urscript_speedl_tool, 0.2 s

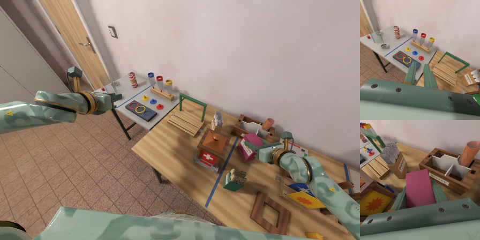R 349 502 297, -18 57 80, 98 0 21, 53. L -258 299 388, 17 49 86, 98 0 -19, 19. Base. Head 6 49. Camera 630, 0 75 66, 100 0 0

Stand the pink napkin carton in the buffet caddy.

speedl(in_tool([0.169, 0.016, -0.084, 0.26, 0.02, -0.19]), a=5) # right
rq_move(141) # right
speedl(in_tool([0.000, 0.000, 0.000, 0.00, 0.00, 0.00]), a=5) # left
rq_move(210) # left
set_base([0.000, 0.000, 0.00])
set_head([0.00, 0.00])
